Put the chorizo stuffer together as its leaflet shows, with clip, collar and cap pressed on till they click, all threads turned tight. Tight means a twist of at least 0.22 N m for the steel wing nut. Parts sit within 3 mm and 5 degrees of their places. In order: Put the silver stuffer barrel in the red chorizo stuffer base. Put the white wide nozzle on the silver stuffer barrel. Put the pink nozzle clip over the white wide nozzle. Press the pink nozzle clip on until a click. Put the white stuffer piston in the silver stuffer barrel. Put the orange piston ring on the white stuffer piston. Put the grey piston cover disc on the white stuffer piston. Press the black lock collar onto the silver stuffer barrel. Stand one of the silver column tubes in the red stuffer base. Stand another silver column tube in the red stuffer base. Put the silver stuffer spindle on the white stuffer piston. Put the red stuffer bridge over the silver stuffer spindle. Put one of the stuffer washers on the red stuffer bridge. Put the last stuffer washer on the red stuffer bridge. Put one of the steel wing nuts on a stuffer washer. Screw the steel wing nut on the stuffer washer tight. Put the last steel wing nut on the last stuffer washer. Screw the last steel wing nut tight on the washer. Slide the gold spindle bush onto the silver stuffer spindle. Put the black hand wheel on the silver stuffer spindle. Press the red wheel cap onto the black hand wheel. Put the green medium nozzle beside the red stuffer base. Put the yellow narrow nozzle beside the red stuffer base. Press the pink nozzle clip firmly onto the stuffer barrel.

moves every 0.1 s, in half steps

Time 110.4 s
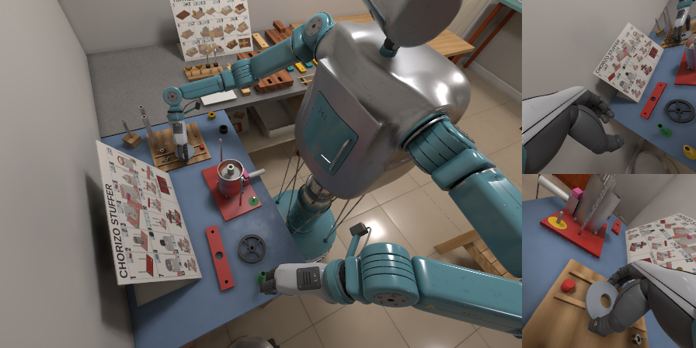C556 R440704409500600500515500401069t515506624i521590625m504589625e497641456 L524634272500600500600500499035t515478624i521428625m504428625e620587260

Rt502538494i499476499m500486498
R500488500t502536494
R500468500t502534495i500478499
R500440500t502533495m501487498
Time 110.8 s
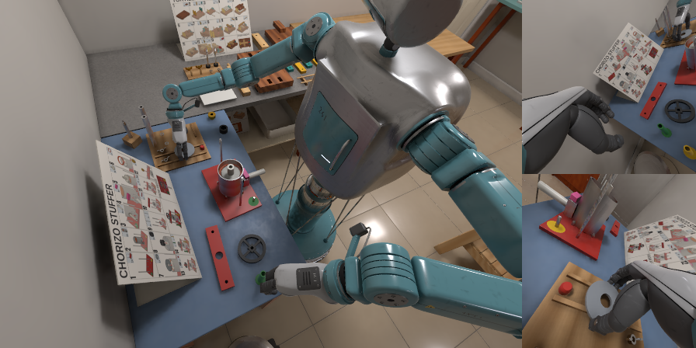C556 R440701409500600500515500401068t515506624i521590626m504588625e497640457 L524634272500600500600500499035t515478624i521428625m504428625e620587260

R500416500t502531496i500480499m501488499
R500398500t502529496i499481499
R500390500t502528497i499482499m500489499
R500388500i499483499
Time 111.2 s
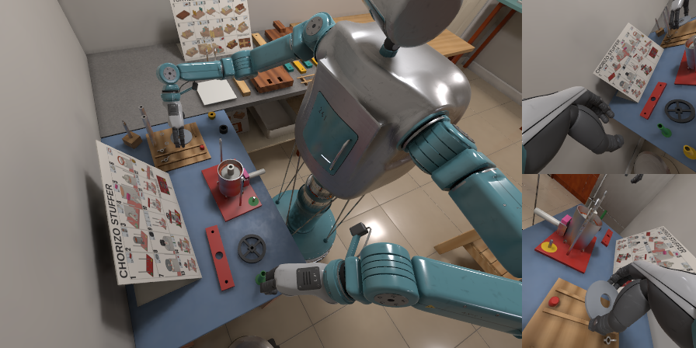C556 R440678409500600500515500401068t516506624i521589625m504588625e496637463 L524634272500600500600500499035t515478624i521428625m504428625e620587260

R500388500t502527497
R511392493
R526398478t501526497i500484500m500490499
R547420462500498500500
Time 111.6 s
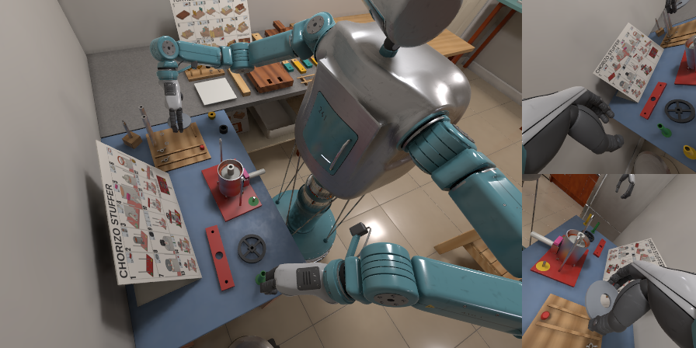C556 R444656406500600500515500401068t516506624i521590625m504588625e493631465 L524634272500600500600500499035t515478624i521428625m504428625e620587260

R568450447500496500500
R583478437500496498500
R588492431500496498500
R588498431500496498500
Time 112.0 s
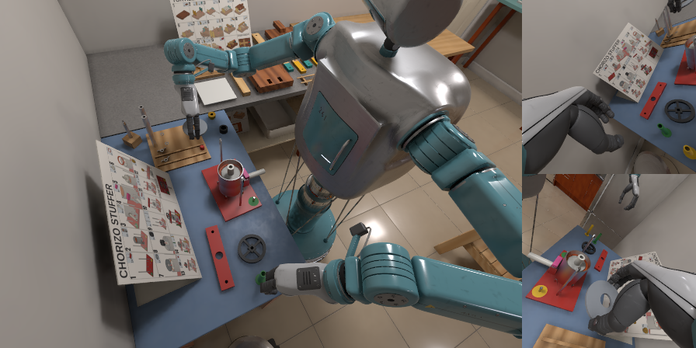C556 R461651393500600501518501402068t516506624i521590625m504589625e495634463 L524634272500600500600500499035t515478624i521428625m504428625e620587260

R588500431498496498500
R588500431498494498500
R588502431
R586508433500496500500
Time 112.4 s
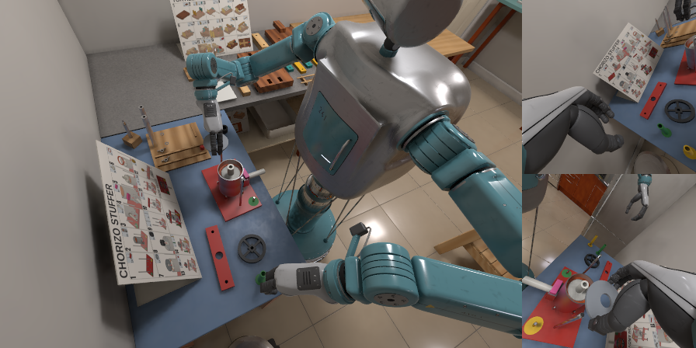C556 R479652379500600501521501402068t516506624i521590625m504589625e497639457 L524634272500600500600500499035t515478624i521428625m504428625e620587260

R581522438500496500500
R560542453
R530562476
R509564493
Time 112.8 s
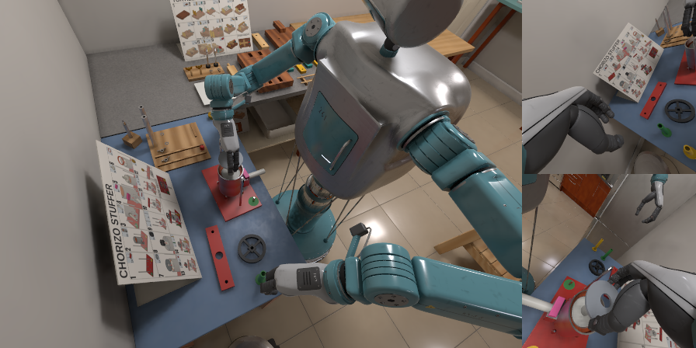C556 R490660371500600501522501402068t516506624i521590625m504589625e501645452 L524634272500600500600500499035t515478624i521428625m504428625e620587260

R500548500
R500528502
R500516502
R500510500
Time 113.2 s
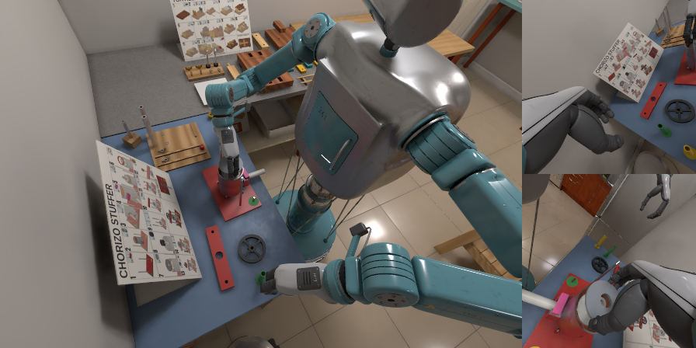C556 R490667371500600501522501403068t516506624i521590625m504589625e504648454 L524634272500600500600500499035t515478624i521428625m504428625e620587260

hold
hold
hold
R500502500498500500500
R498506502
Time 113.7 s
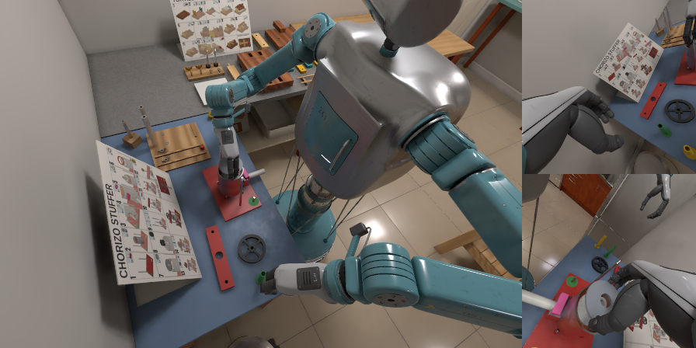C556 R490668371500600500522500402068t516506624i521590625m504589625e504648454 L524634272500600500600500499035t515478624i521428625m504428625e620587260

R498508502
R498508502t499526497
R500508500
R500506500
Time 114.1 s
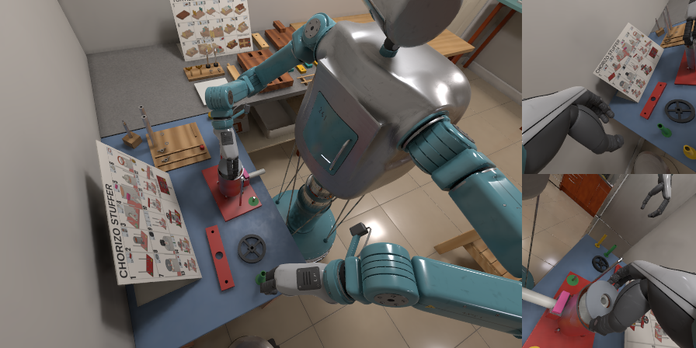C556 R489670371500600500522500402068t515506624i521590625m504589625e505648455 L524634272500600500600500499035t515478624i521428625m504428625e620587260

R500506500
R500504500
R500504500
R500504500t502526497i500483499
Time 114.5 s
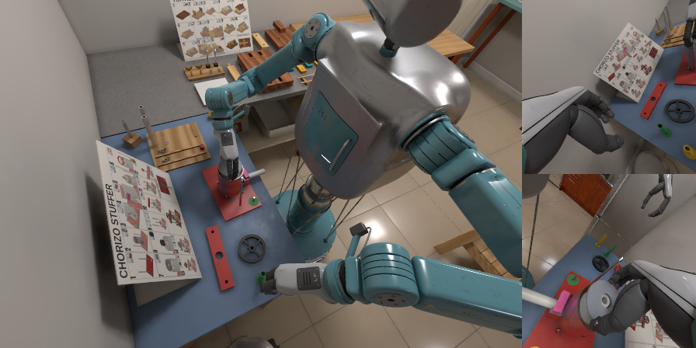C556 R489670371500600500522500402068t514506624i521590625m504589625e505649455 L524634272500600500600500499035t515478624i521428625m504428625e620587260

hold
R500504500
hold
Rt502525498i499485500
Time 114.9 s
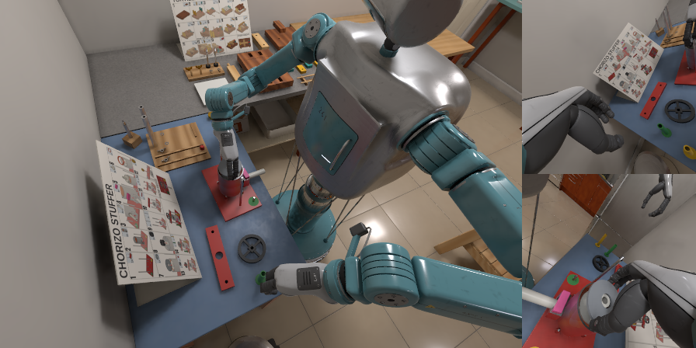C556 R489671371500600500522500402068t515506624i521589625m504589625e505649455 L524634272500600500600500499035t515478624i521428625m504428625e620587260

Rt502524498
Ri499486500
R500498500t502524498i500485500
R500492500
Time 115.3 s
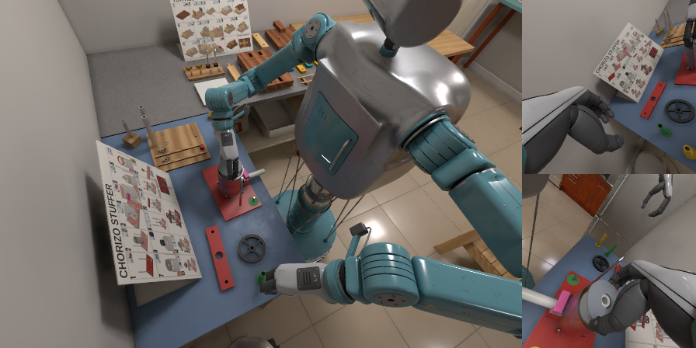C556 R489670371500600500522500402069t515506624i521590625m504589625e505649455 L524634272500600500600500499035t515478624i521428625m504428625e620587260

R500490500t502525498i500484500m501490499
R500492500t502526498
hold
R500498500t502528497i499483500m500489499
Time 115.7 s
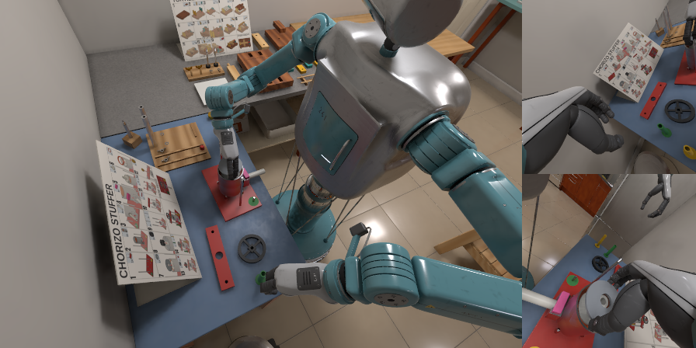C556 R489669371500600500522500402068t516506624i521590625m504588625e504648455 L524634272500600500600500499035t515478624i521428625m504428625e620587260

Rt502530496i499482499
Rt502531496i499481499m500488498
Ri500480499
hold
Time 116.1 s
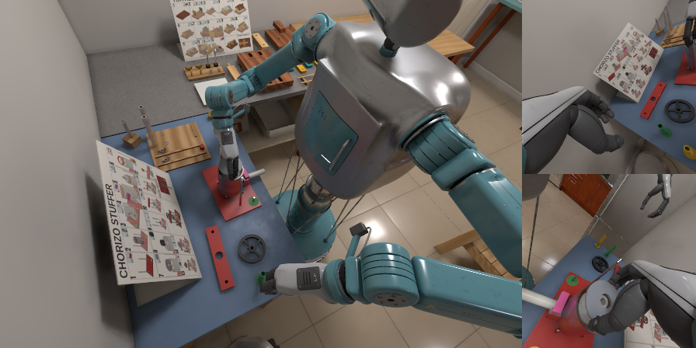C556 R489669371500600500522500402068t516506624i521589625m504588625e504648455 L524634272500600500600500499035t515478624i521428625m504428625e620587260

R502504500500500504500i500481499
hold
R502504500
R500504498
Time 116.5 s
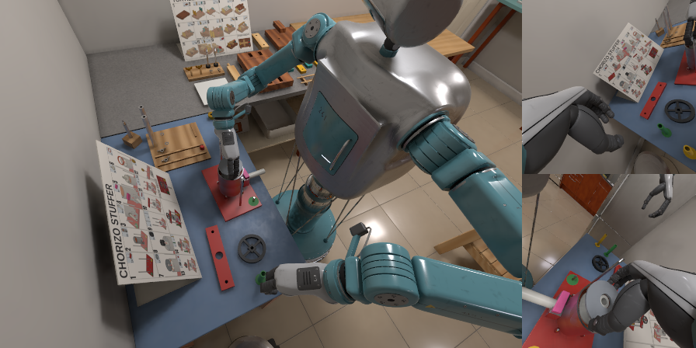C556 R490670371499600500522500402068t516506624i521589625m504588625e505648455 L524634272500600500600500499035t515478624i521428625m504428625e620587260

R500506498t501530496i499482499m500489499
R500504500
R500504502
R500504500
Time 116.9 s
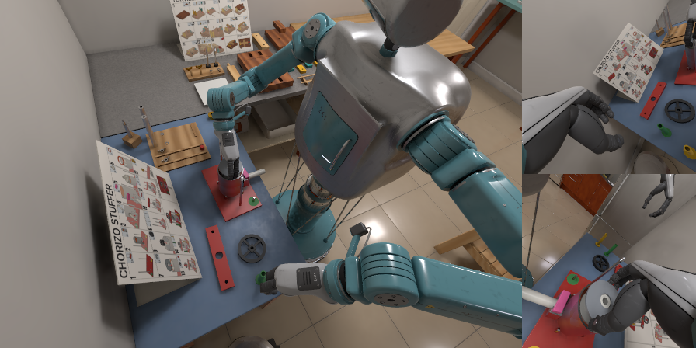C556 R490671371499600500522500402068t516506624i520589625m504588625e505649455 L524634272500600500600500499035t515478624i521428625m504428625e620587260

R500502500
Rt501528497
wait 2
R500502500
R500506500502500502500
R500508500
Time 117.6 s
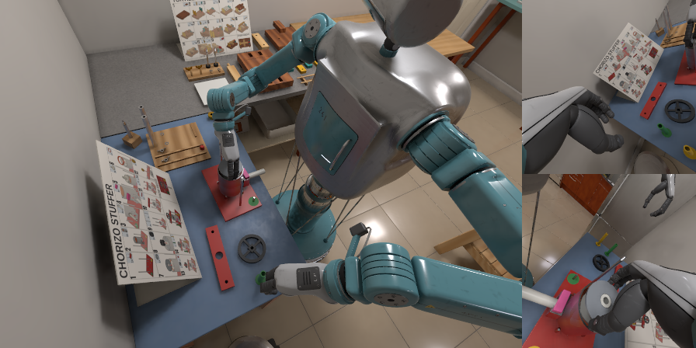C556 R490671371498600500522501402068t516506624i520589625m504588625e505649455 L524634272500600500600500499035t515478624i521428625m504428625e620587260

R500508500
R500508500
hold
hold
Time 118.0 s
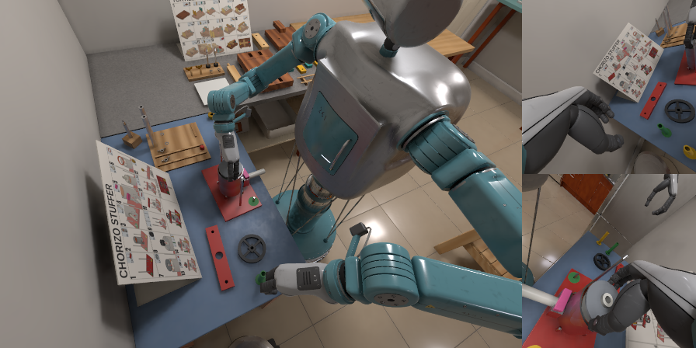C556 R490673371498600501522501402068t516506624i520589625m504588625e506649456 L524634272500600500600500499035t515478624i521428625m504428625e620587260

R500500500
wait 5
Rt500516499i500490500m500494499
Rt500501500i500499500m500499500
Rt500499500i500501500m500501500
Rt500499500i500502500m500502500
Rt500499500i500502500m500502500
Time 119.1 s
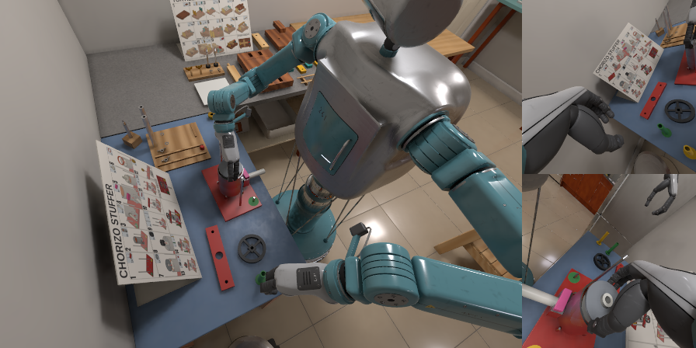C556 R490673371498600501522501402073t516503624i521592625m504590625e506649456 L524634272500600500600500499035t515478624i521428625m504428625e620587260

Rt500498500i500503500m500503500
Rt500492500i500507500m500509500
Rm501511500
Ri500503500m501506500
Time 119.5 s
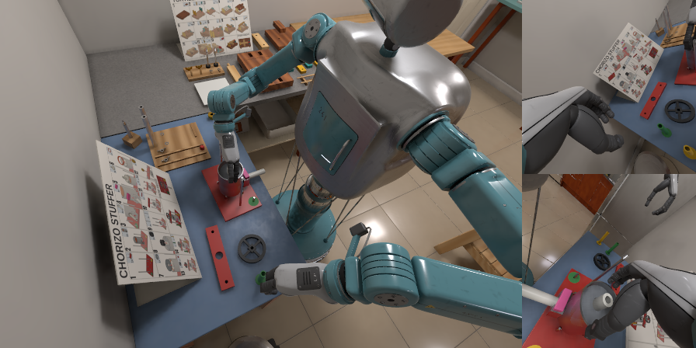C556 R490673371498600501522501402089t516495624i521599625m504600625e506649456 L524634272500600500600500499035t515478624i521428625m504428625e620587260

Rm500501500
R500494500m500498500
R500482500
R500470504t499501500
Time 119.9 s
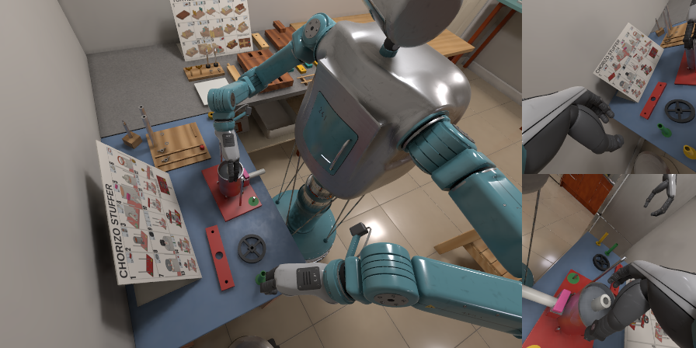C556 R490670371498600500522501402089t516495624i521598625m504598625e505649455 L524634272500600500600500499035t515478624i521428625m504428625e620587260

R497466512
R497472514
R499484508
hold
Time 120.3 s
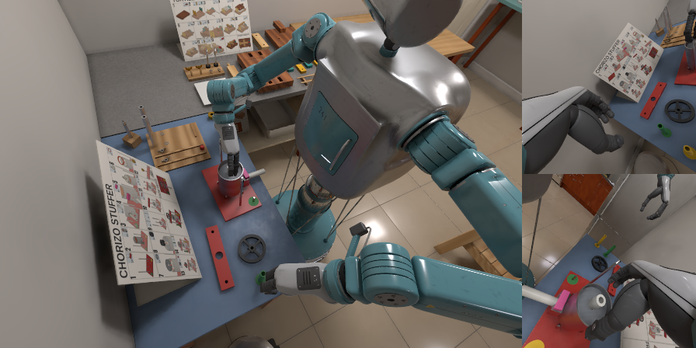C556 R489665373498600501522501402088t515496624i521598625m504598625e503647456 L524634272500600500600500499035t515478624i521428625m504428625e620587260

hold
hold
R494496530t500505500i500495500m500495500
R489492563t500511500i500489500m500490500
R493488592500502498500t500512500i501488500m500488500
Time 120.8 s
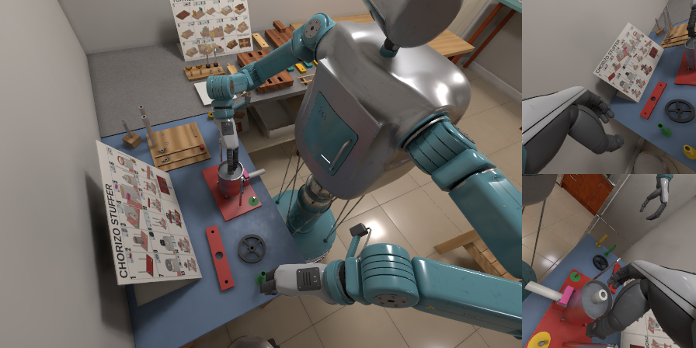C556 R488665377497600501522501402082t515499624i521595625m504595625e504646462 L524634272500600500600500499035t515478624i521428625m504428625e620587260

R501488606500504498500t500511500i501489500m500488500
R519492612t500508500i500495500m500497500
R533498611500502498500t500501500i500499500m500499500e557468613
R525500610500502498500t500501500i500498500m500499500e561456609
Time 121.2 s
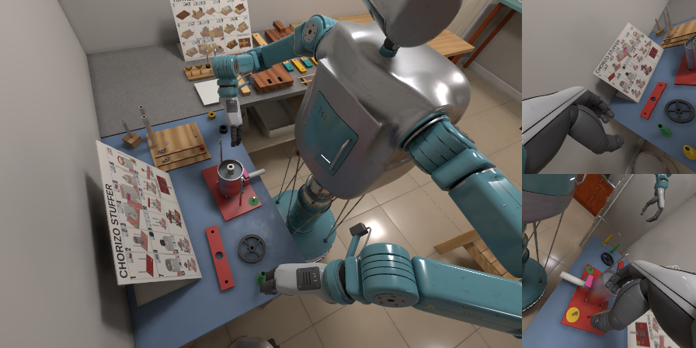C556 R491663402498600500520500402058t515511624i521583625m504585625e512640485 L524634272500600500600500499035t515478624i521428625m504428625e620587260

R499502610502504498500t501513499i500490499m500493499e558444597
R464504601t500501500i500498500m500498500e541446569
R436512591500502498500t500498500m500499500e523462540
R433536583500502498500e520484524
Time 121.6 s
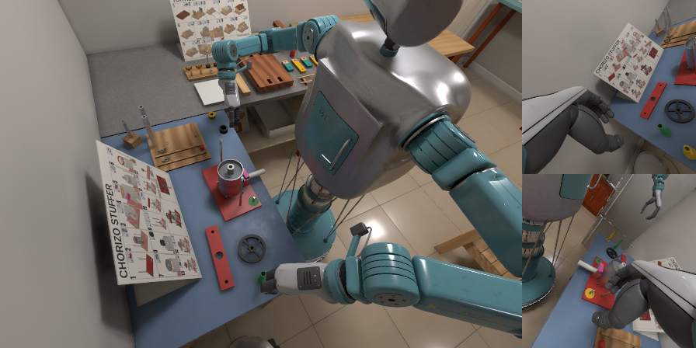C556 R486664423499600500518500402051t515514624i521580625m504581625e522630500 L524634272500600500600500499035t515478624i521428625m504428625e620587260

R445560580e525498514
R466580575502502500500e531510509
R480590569502502500500
R489590559502502500500
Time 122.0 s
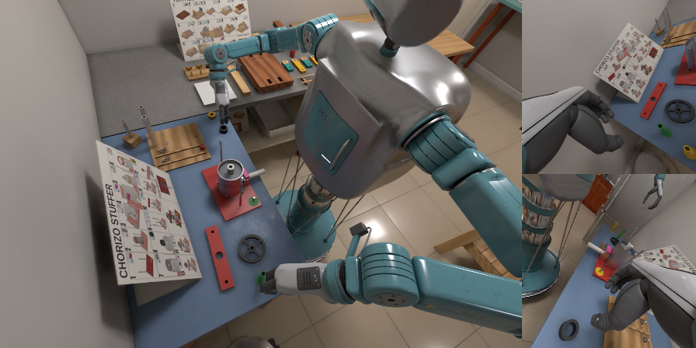C556 R478679439500600500517500401054t515512624i521581625m504581625e528631502 L524634272500600500600500499035t515478624i521428625m504428625e620587260

R492578550502502500500
R495558532
R499540516
R500524504
